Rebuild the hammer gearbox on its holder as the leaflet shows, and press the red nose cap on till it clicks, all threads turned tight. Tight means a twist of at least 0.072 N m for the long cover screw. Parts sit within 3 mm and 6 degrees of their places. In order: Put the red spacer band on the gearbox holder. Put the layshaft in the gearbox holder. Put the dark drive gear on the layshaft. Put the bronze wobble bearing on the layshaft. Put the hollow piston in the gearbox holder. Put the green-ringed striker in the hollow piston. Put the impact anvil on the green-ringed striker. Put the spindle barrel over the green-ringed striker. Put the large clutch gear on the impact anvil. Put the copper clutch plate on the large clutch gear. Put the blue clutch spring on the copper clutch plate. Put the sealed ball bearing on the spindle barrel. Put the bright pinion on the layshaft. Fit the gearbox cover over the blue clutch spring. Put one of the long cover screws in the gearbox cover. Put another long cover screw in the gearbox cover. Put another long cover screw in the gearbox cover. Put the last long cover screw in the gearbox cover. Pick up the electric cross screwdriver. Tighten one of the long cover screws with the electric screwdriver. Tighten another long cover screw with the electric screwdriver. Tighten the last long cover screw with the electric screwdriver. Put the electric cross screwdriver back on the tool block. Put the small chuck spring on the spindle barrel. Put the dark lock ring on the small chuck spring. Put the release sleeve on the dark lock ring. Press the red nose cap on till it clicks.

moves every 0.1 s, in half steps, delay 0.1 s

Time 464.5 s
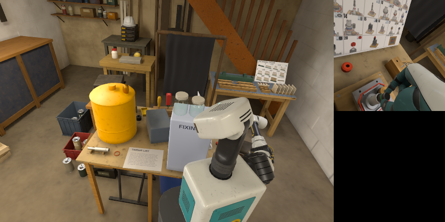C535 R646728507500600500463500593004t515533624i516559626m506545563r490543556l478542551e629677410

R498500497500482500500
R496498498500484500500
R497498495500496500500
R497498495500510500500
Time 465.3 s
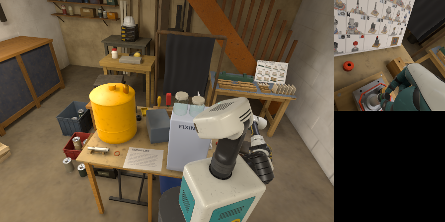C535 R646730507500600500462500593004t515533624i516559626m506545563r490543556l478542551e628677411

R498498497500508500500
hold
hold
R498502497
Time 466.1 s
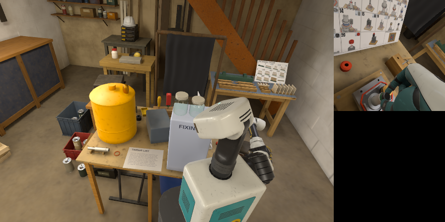C535 R646732507500600500468500595004t515533624i516559626m506545563r490543556l478542551e627678410

Rt501511497i502489497
Rt500504499i500496499
Rt500499500i500501500
Rt500497500i500503500
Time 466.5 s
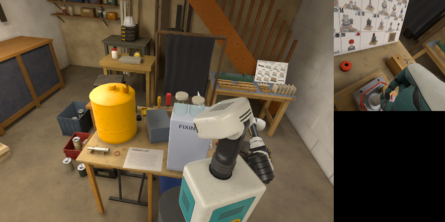C535 R646732507500600500468500595005t515532624i515560626m506545563r490543556l478542551e627678410

Rt500495500i499504500
Rt500493500i499507499m500498503r500498504l501498503
Rt500496500i500505499m500499503l500499503
Rm500499507r500498507l501498505
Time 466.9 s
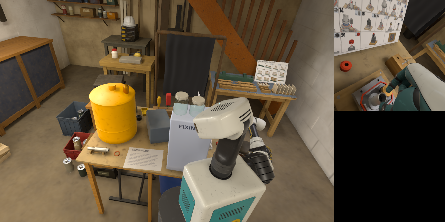C535 R646732507500600500468500595013t515526624i515566625m506544565r490542558l478541553e627678410

R497492495m500501505r500500504l500499503
R497470495m500500503r500500504
R500448496501502497500m500500502r500500502l500500502
R516446495503510489500m500500502r500500502
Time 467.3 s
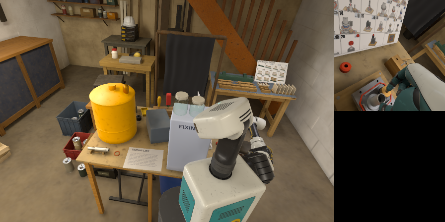C535 R646729507500600500468500595015t515526624i515568625m507544570r490541563l478540556e628678410

R529460494507516480500m500500502r500500502
R534476491506516471500m500500502l501500502
R534484487506516466500m500500502r500499501
R529486483507514465500m500500502
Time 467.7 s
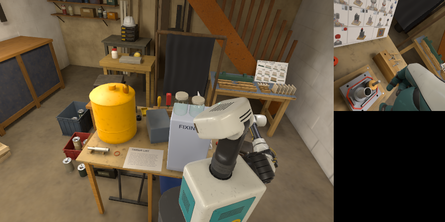C535 R653722507516599503478501598015t515526624i515568625m507543572r490541566l479539559e632679405

R523482479508512463500
R517478478508510463500
R510474478512508465500
R503468477515506466500
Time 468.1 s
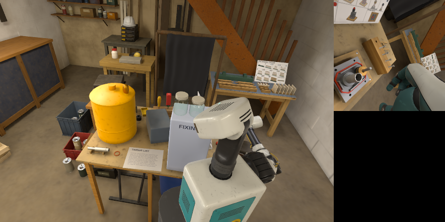C535 R659719503541591506487499599015t515526624i515568625m507543574r490540566l479539559e634684398

R496464477516504465500
R487460478519504465500
R478456476521502469500
R470452474522498471500
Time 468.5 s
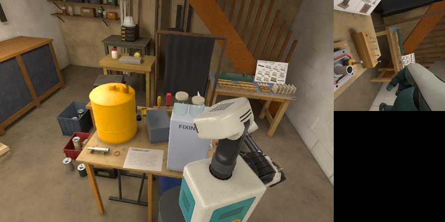C535 R658711499562577516489489599015t515526624i515568625m507543574r490540566l479539559e637688390

R464450470525496471500
R456448468528496472500
R450448462529494474500
R449454446526496473500
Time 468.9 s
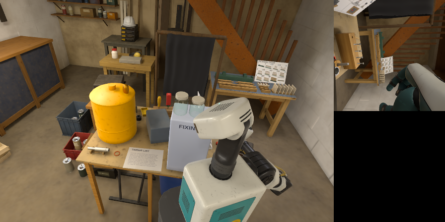C535 R651700493575559531482473595015t515526624i515568625m507543574r490540566l479539559e640690381

R450460427522498471500
R455466413519502470500
R462470401518506471500
R478478397514512473500
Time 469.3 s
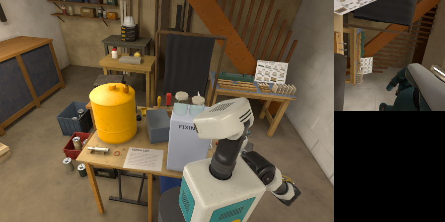C535 R642691478584536539474463589015t515526624i515568625m507543574r490540566l479539559e643690369

R495486398508518474500
R524502416501526478500
R551518433494532482500
R566532442490538487500
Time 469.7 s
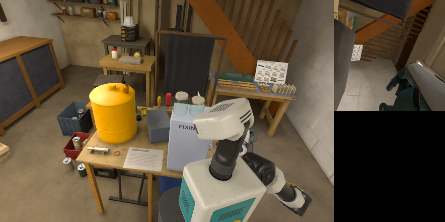C535 R644689458594520529480462590015t515526624i515568625m507543574r490540566l479539559e647688357

R570538442489540490500
R571544439490540494500
R569544436491540496500
R565544429493540497500
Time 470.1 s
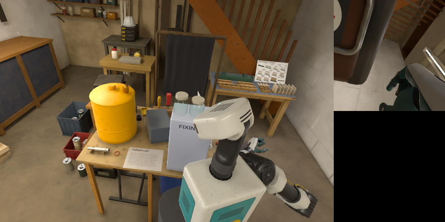C535 R659697445599515503503468595015t515526624i515568625m507543574r490540566l479540559e650684354

R559544423496538500500
R545550420498536508500
R527554424503530517500
R504558437508522525500
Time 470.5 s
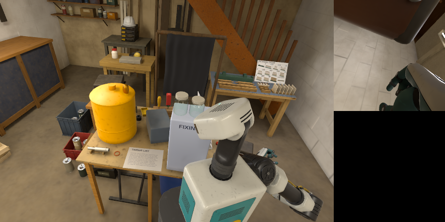C535 R670708428596518477527470592015t515526624i515568625m507543574r490540566l479539559e651682350

R486554453513514530500
R472548468517508532500
R464542479519506533500
R463534492521504532500
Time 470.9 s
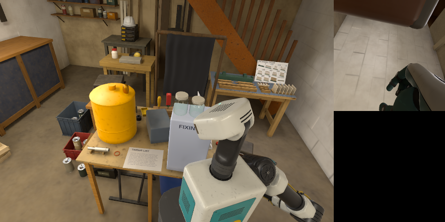C535 R667720418587541472542469585015t515526624i515568625m507543574r490540566l479540559e649684343

R462528499521504532500
R462524502523506531500
R461520505522508529500
R458518508522508529500
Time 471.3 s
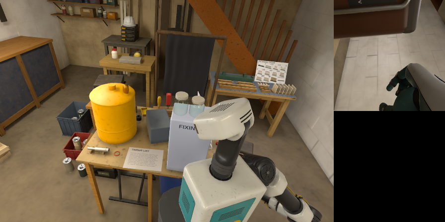C535 R659727418574563478552466578015t515526624i515568625m507543574r490540566l479539559e645687339

R458516508523508531500
R457514507525508530500
R456512508524508528500
R455512511522510529500
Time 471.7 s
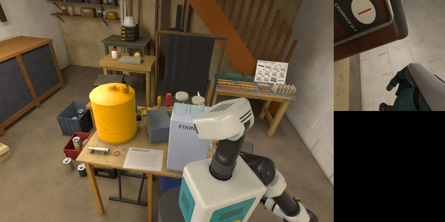C535 R650732419558580486564466569015t515526624i515568625m507543574r490540566l479539559e642690338

R456510512522510529500
R456508512522512529500
R455504511522512529500
R455502511522512529500
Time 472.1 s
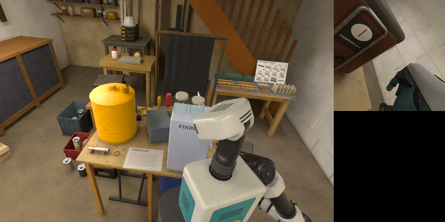C535 R640734422539592496575471559015t515526624i515568625m507543574r490540566l479540559e637694336

R456502512522512529500
R457500514522514529500
R455498515522516529500
R455496515520516530500
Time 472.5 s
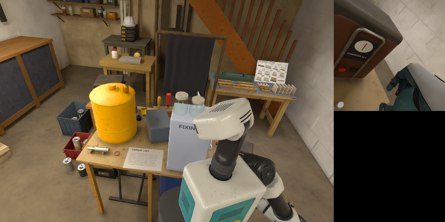C535 R631735424519598508586479547015t515526624i515568625m507543574r490540566l479539559e634697335

R458494516519516528500
R458494516519516528500
R458492516519516528500
R463492513514512524500
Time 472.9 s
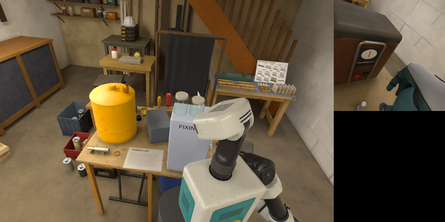C535 R622735428500598521594492534015t515526624i515568625m507543574r490540566l479539559e629700335

R473494509510510517500
R484496505
R492498502502502503500
R497498502
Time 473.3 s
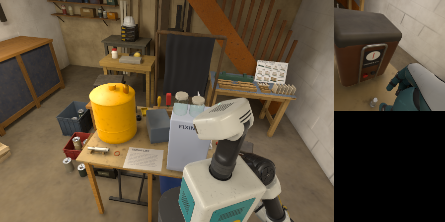C535 R617734429491596528596500528015t515526624i515568625m507543574r490540566l479540559e626703335

hold
hold
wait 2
R495500503
R496500505
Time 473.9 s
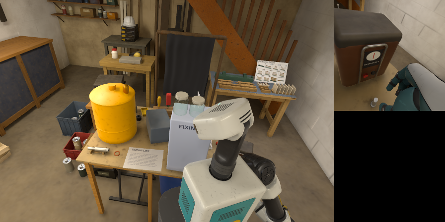C535 R617734430491596528596501528015t515526624i515568625m507543574r490540566l479540559e626702336

hold
hold
hold
R498508504499494498500
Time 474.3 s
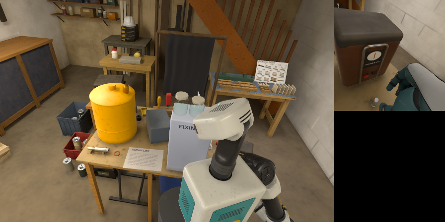C535 R617734430491596528596501528015t515526624i515568625m507543574r490540566l479540559e626703336

R500518507496488498500
R501524509495486499500
R500522507496488498500
R499512505
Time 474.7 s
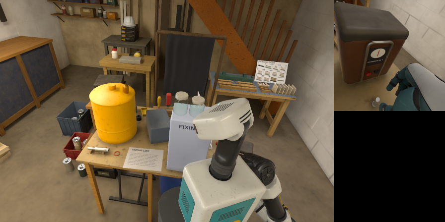C535 R617737431490596525594501534015t515526624i515568625m507543574r490540566l479539559e628702336

hold
hold
hold
R494516506
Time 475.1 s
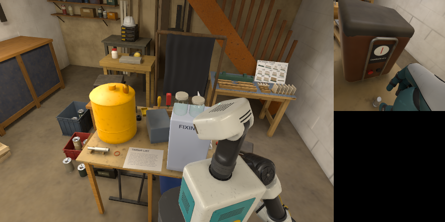C535 R617739432490597524593500537015t515526624i515568625m507543574r490540566l479539559e627702336

R492534510498500501500
R492540510
R493534509
R496520505
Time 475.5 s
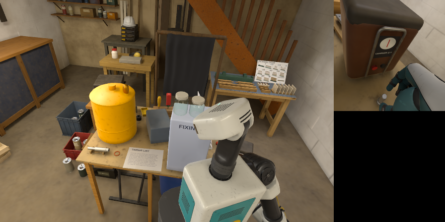C535 R617746433490597524593501537015t515526624i515568625m507543574r490540566l479539559e623705335

hold
hold
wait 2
Rt500505500i500497500
hold
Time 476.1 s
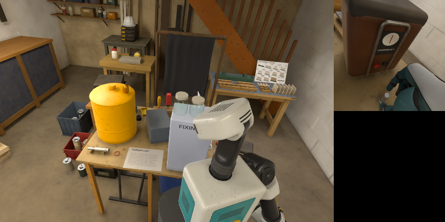C535 R616748433490597524593501537015t515526624i515568625m507543574r490540566l479540559e621705335

Rt500505500i500497500
Rt500504500i500497500
Rt500504500i500497500
Rt500504500i500497500
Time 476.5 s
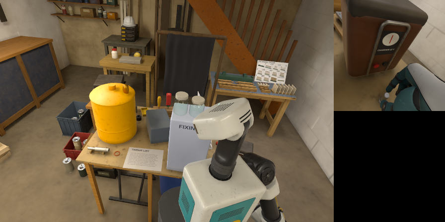C535 R616748433490597524593501537006t515532624i516564625m507543574r490540566l479540559e621705335

Rt500504500i500496500
Rt500504500
Rt499505500i500496500
Rt500502499i500499499
Rt500507498i501493498m500500499r500500499l500500499
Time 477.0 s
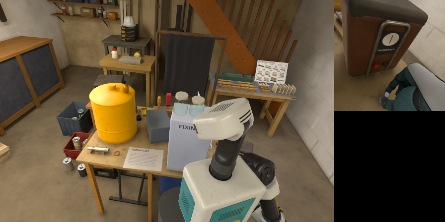C535 R616748433490597524593501537001t515536625i515561626m507543574r490540566l479539559e621705335

Rt501512495i502488496m500500497r500500497l500500497
R497496502t501514495i502487496
R497488502t502514495i502487495m500500497r500500497l501500497
R498478501m500500497r500500497l501501498
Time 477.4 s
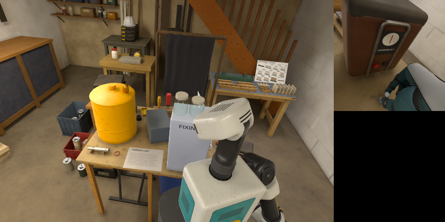C535 R616748433490597524593501537000t515538624i516559625m507544572r490540564l479540557e621705335

R497474499m500500497l501501498
R497476499i502487496m500500497r500500497l500500498
R498484501
Rm500500497r500501497l500500498
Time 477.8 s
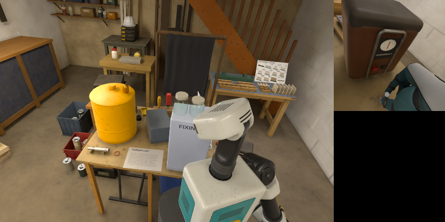C535 R616744433490597524593501537000t515538624i516559625m507544568r490540560l479540554e623705336

R497496502
Rm500500497r500501498l500501498
hold
R499484503502500496500
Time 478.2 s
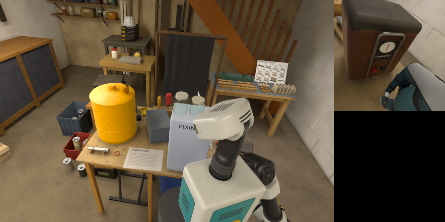C535 R616743433490597524593501537000t515538624i516559625m507544565r490541558l479541552e623704336

R503460505507500491500m500501498r499501499l500501499
R506430506510502485500
R509406507512504481500
R510392506515508482500r500502499
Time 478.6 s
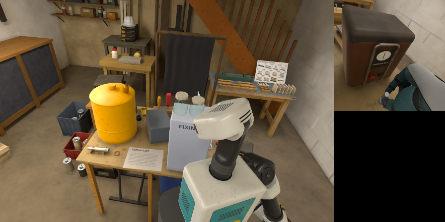C535 R618735434495596528593494537000t515538624i516559625m507545563r490541556l478542551e624704337

R510386506520512483500
R506396506525516487500
R499406510531516493500
R492420519534512498500
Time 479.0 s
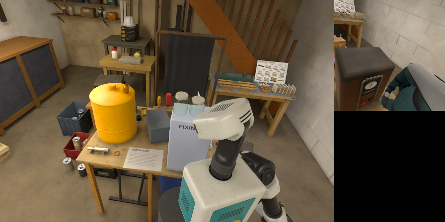C535 R621713436509591541594479527000t515538624i516559625m507545562r490543556l478542551e625705342

R487434529537508504500
R479448547536500506500
R470462567532486507500
R462478581522474506500
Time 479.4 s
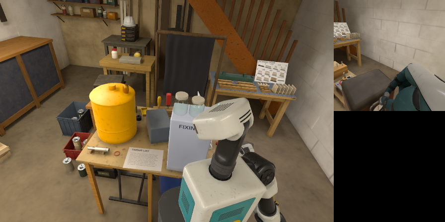C535 R619698442510578562596476516000t515538624i516559625m507545562r490543556l478542551e620708347

R459496583513466506500
R458510581506462506500
R457518577501462506500
R459522571499460505500
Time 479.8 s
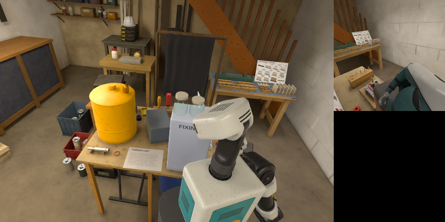C535 R611697459492571570591477534000t515538624i516559625m507545562r490543556l478542551e622707354

R461524567497460507500
R464524568498460508500
R466524572499462510500
R470520571500462512500
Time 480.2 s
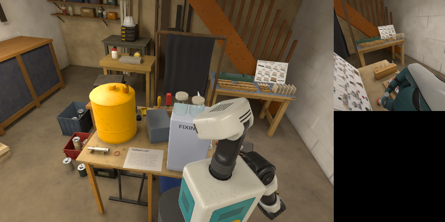C535 R602702474470571564580482558000t515538624i516559625m507545562r490543556l478542551e628704361

R477514572502462515500
R500514574499468510500
R533520578495476499500
R561526575491482485500
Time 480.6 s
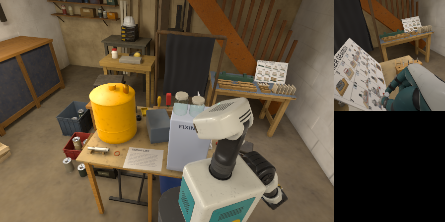C535 R597706489449567554564488576000t515538624i516559625m507545562r490543556l478542551e633699371

R578530568487488475500
R588530557484492473500
R593526551484494473500t503513495i502487495
R598522544482492474500
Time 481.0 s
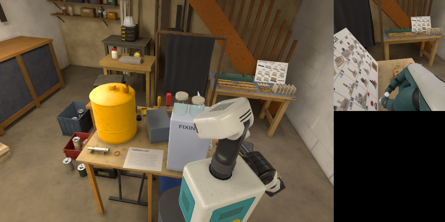C535 R612713503454578542554487583000t515538624i516559625m507545562r490543556l478542551e634694383

R602518535480492475500
R600518519476490475500
R590522498472490477500
R573520482474490480500
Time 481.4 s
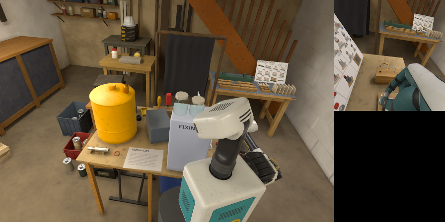C535 R633718510467590527546490588000t516537624i516559625m507545562r490543556l478542551e634687394

R552516478477492486500
R531508482485494490500
R511502491492498495500
hold
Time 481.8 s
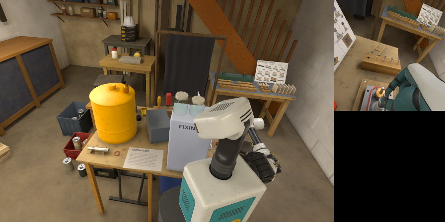C535 R646723507475596511540500592000t516538624i516559625m507545562r490543556l478542551e634683399

hold
R498496497
hold
R500496496503500498500
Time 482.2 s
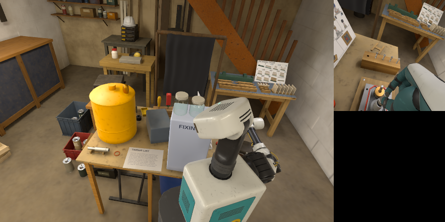C535 R646723507476597510540501592000t516537624i516559625m507545562r490543556l478542551e634683399

R499498494507500496500
R496500493507500496500
R496500493507502496500
R497502495503508498500
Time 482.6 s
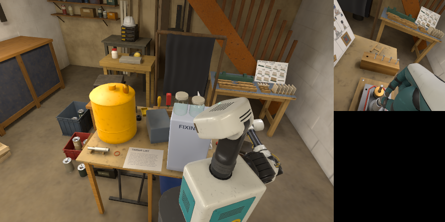C535 R646724506478597513540496592000t516537624i516559625m507545562r490543556l478542551e635684397

R497502495502514499500
R496502498502518499500
R496500498502520499500
R496500498501520502500
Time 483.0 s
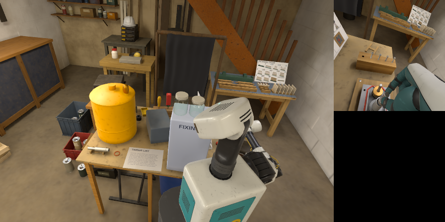C535 R646725506481597517549494587000t516537624i516559625m507545562r490543556l478542551e634686395

R498500497500520500500
R498500497500518500500
R496500498500518500500
R496500498500520500500
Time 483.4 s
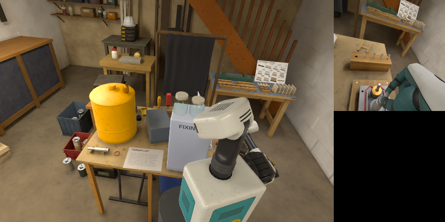C535 R646726506483596520561495579000t516537624i516559625m507545562r490543556l478542551e632688395

R497500499500518500500
R496500498500512500500
hold
hold
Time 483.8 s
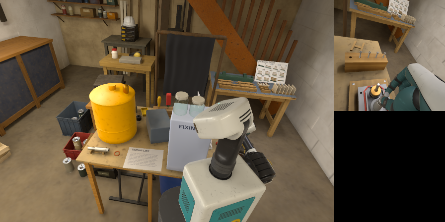C535 R646726506485597522569495572000t516537624i516559625m507545562r490543556l478542551e628690397

hold
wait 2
R500496496t501513496i502487495
hold
hold
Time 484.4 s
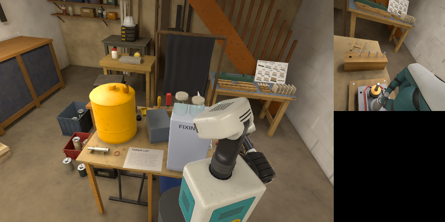C535 R646726506485597521569495572000t516537624i516559625m507545562r490543556l478542551e628690396

hold
hold
R499506498
R499516498
R498514497
